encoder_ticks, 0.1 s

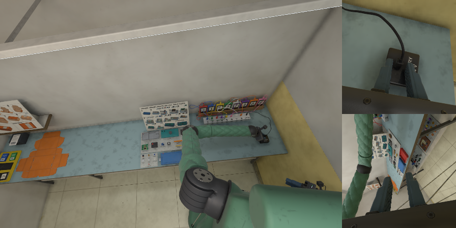R joints -26 9 20 135 83 -95 29, 382 -236 292, 19 88 -43, -21 -39 -90, 24. L joints 44 23 -80 83 48 -31 0, 756 -115 63, 34 -62 -71, -88 -48 0, 23. Torso joints 932. Base. Camera 3 235 1422, 42 30 -85, 42 -90 -11
1749,2152,2280,3589,2991,963,2372,24,2546,2313,1136,2997,2600,1696,2050,23,932,0,0,2048

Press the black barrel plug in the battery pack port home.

1749,2152,2280,3590,2991,963,2372,24,2541,2340,1147,3047,2582,1674,2070,23,932,0,0,2048
